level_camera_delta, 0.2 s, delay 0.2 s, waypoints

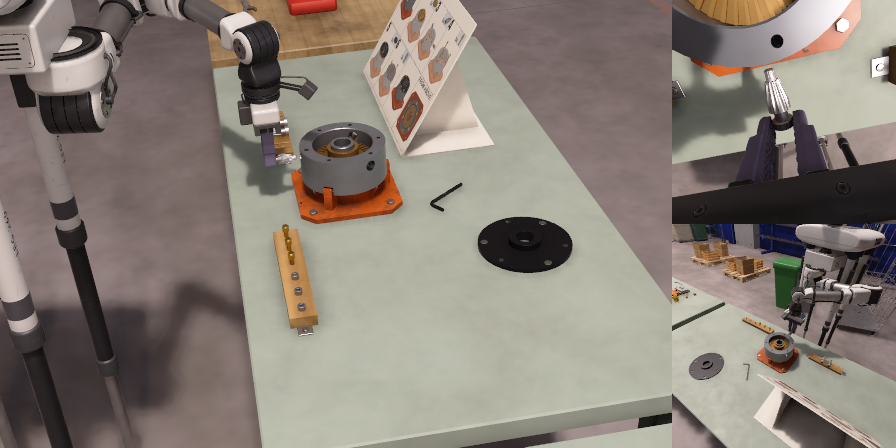R -178 880 1579, 0 100 0, 16 0 -99, 18. Base. Camera 976, -3 55 84, 100 6 0

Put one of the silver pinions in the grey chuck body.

R508500500500500500482 B500500500
